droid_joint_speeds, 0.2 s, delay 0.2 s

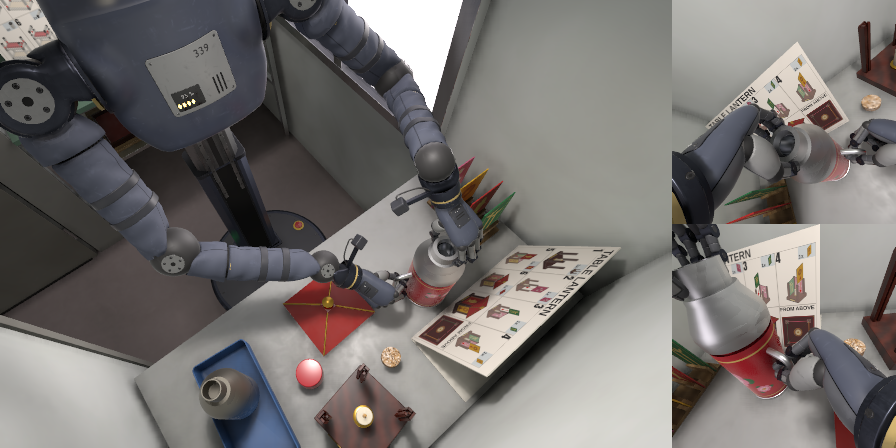R joints 34 -2 -77 54 -18 -16 123, 511 202 114, 0 77 -64, 100 0 0, 0, tips 15 41 124, 24 50 125, 6 49 125, -10 41 61, -21 40 55. L joints 17 37 -21 108 23 -76 31, 541 279 263, 0 1 -100, -100 -6 0, 50, tips 16 -14 124, 21 -80 126, 4 -78 125, -13 -71 122, -28 -74 109. Torso joints 928. Base. Camera 690 -97 1064, -38 24 -89, 58 82 -2

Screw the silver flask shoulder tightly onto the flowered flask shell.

[0.00, 0.00, 0.00, 0.00, 0.00, 0.00, 0.00, 1.00, 0.000, 0.000, 0.000, 0.000, 0.000, 0.000, 0.000, 0.000, 0.000, 0.000, 0.000, 0.000, 0.000, 0.000, 0.000, 0.43, 0.15, -0.21, -0.67, 1.67, -0.02, -2.47, 0.63, 0.007, -0.030, -0.006, 0.001, 0.015, -0.005, -0.003, 0.013, -0.004, 0.000, 0.000, 0.000, 0.000, 0.000, 0.000, 0.000, 0.000, 0.000, 0.00]
